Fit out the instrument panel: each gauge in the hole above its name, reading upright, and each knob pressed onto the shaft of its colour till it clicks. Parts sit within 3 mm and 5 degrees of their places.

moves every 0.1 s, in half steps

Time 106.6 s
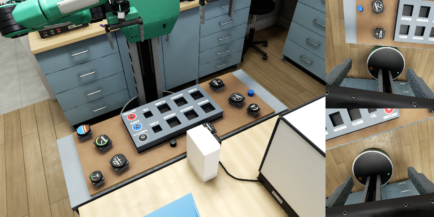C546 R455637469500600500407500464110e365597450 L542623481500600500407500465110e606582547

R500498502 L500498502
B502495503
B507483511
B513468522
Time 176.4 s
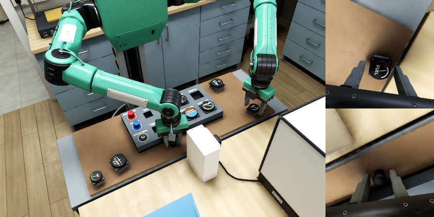C546 R496704395500600501402500480036e408621415 L579698431500600500564500423058e590611519

hold
L497498501
R499484502
R499460502
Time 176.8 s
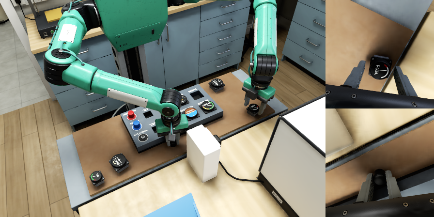C546 R496703395500600501402500480024e408620415 L579698431500600500564500423058e590611518

R497430501
R493404502
R470408503
R429442507
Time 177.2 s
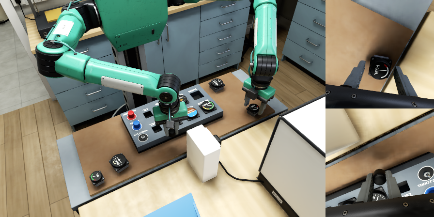C546 R495688395500600500402500480024e404612415 L579698431500600500564500423058e590611518

R396480509e406482499
R384504507e396494503
R399516508e410504505
R429524507e440512504
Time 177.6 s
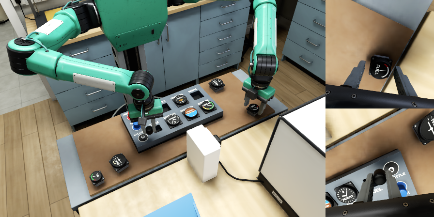C546 R475685396500600500402500480024e383610416 L578698431500600500564500423058e590611518

R461520504
R484512503
hold
hold
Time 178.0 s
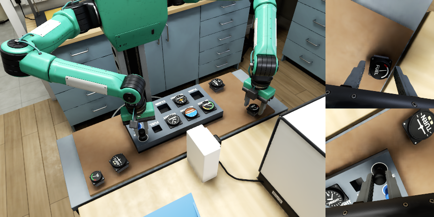C546 R468688397500600501402500480024e378611416 L578698431500600500564500423058e590611518

hold
hold
L499498502
R501498503
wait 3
R499500502
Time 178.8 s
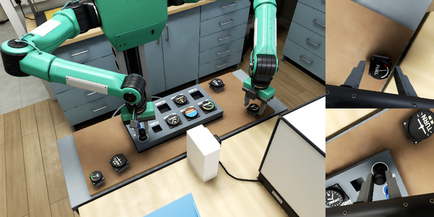C546 R468688397500600501402500480024e379611416 L578698431500600500564500423058e590611518

R499504502
R499508502
R499508502
R497510501
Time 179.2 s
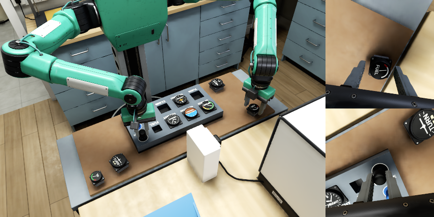C546 R468690397500600501402500480024e379612416 L578698431500600500564500423058e590611518

R497512503
hold
R499502502
hold
hold
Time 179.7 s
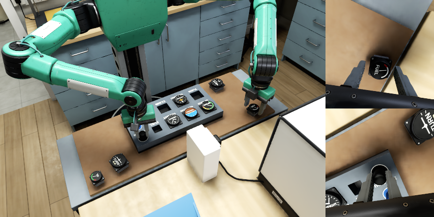C546 R468692397500600501402500480024e379613416 L578698431500600500564500423058e590611518

R499508502
R499518502
R499524502
R499532502
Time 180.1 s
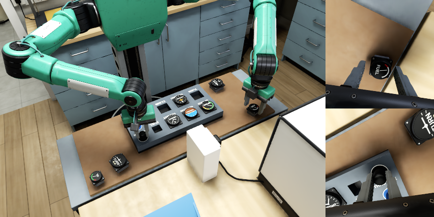C546 R468692397500600500402500480024e379613416 L578698431500600500564500423058e590611518

hold
hold
R499530504
hold
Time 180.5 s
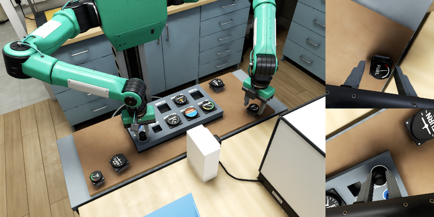C546 R468693397500600500402500480024e379614416 L578698431500600500564500423058e589611518

R499526504
R499510504
R499496504
R499492504
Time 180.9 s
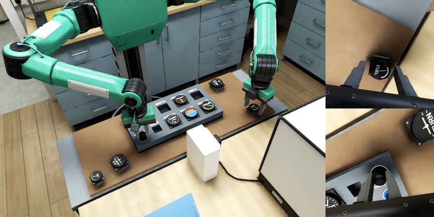C546 R468693397500600500402500480024e379614416 L578698431500600500564500423058e590611518

hold
hold
hold
R501492503500500500534 L499498504498500499460
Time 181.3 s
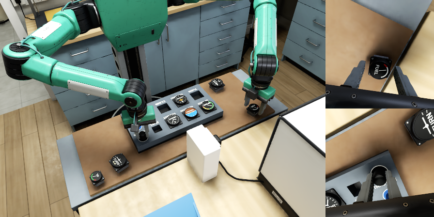C546 R468693397500600501402500480024e379614416 L579698431500600500564500423058e590611519

L499498504498500499460
L499498504500500500460
L499500502500500500490
R496496499 L498496499500500500490
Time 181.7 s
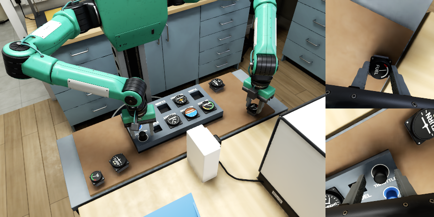C546 R468692397500600501402500480058e379613416 L579698431500600499564500423041e590611519

R491478495500506500500 L490480499500500500490
R480460483500514500500 L478460497
R457460459500534500500e472482508 L449450490500502500500
R432472436500554500500e459490510 L421450483500506500500
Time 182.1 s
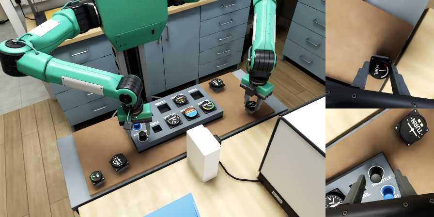C546 R464686393500600501400500492058e375611417 L574692430500600499564500423041e589607518

R420488422500564500500e457502509 L404456478500508500500
R417498417500566500500e462506509 L401458475500506500500e462474456
R419506417500566500500e470508507 L400462477500506500500e458476453
R423510421498564499500 L402464479500506500500e456478454
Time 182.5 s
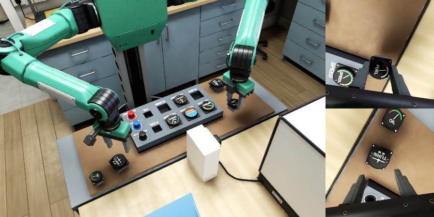C546 R447685376500600501407500538058e366611419 L554683425500600500560500420041e582601510

R422516422497564501500 L402468479500508500500
R425520426499562502500 L400476476500508500500
R441522441499548502500 L399486476500506500500
R462520462500532500500 L399494476499506502500
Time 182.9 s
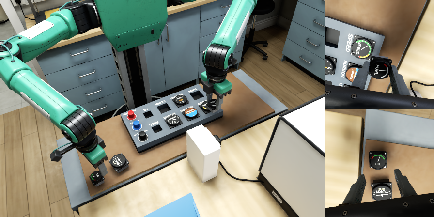C546 R433689360500600501431499572058e363614420 L533678419501600500556500417041e572598501

R482510484498516499500 L400500478499508502500
R495500496 L400500478500508500500e435502448
L398502478500508500500
L397502475498506499500
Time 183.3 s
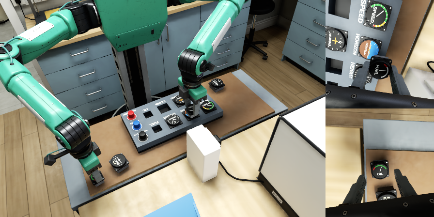C546 R430691357501600500437500577058e362615420 L511679414500600500551500414041e559598491

L398508478497506501500
L399508476497508501500
L400512477499508502500
L406518480500506500500
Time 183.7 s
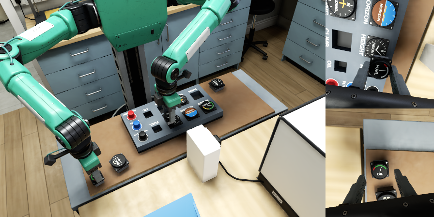C546 R430691357501600500436500577058e362615420 L490681409500600500547500412041e544602481

L429524486500504500500
L456528492
L484520499497502501500
hold
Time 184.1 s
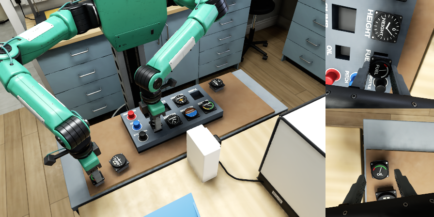C546 R430691357501600500436500577058e362615420 L479686406500600500545500411041e536606477

hold
L501496503500500500500
hold
R499502502500502500500
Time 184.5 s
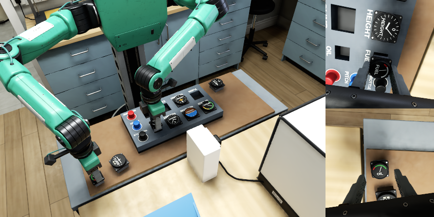C546 R430691357501600500436500577058e362615420 L479686406500600499545500411041e536606477

R499516504499510502500 L501500504
R501530504499516502500 L503504505
R501536504500512500500 L503516505e495510496
R499530502 L501528503e492518493
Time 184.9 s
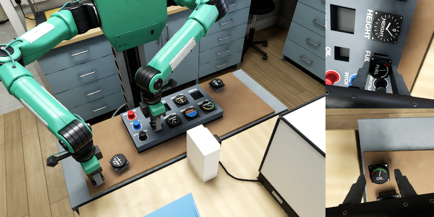C546 R430696358500600501443500582058e363617419 L479688406500600499545500411041e536607477

R499516502500502500500 L499532502e490520493
L499532502
L499516502
hold
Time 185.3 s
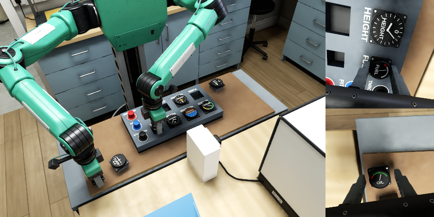C546 R430699358500600501443499582058e363618419 L480694406500600500545500411041e535610476

hold
hold
R501496504500500500460 L499498504500500500531
R501496504500500500460
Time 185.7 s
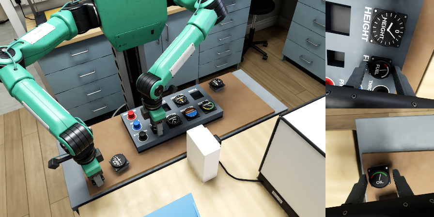C546 R430699358500600501443499582042e363618419 L479694406500600500545500411064e535610476

R501496503500500500460
R501498503500500500490
R501494504500498500490 L503494503
R504474508500496500490 L510478509
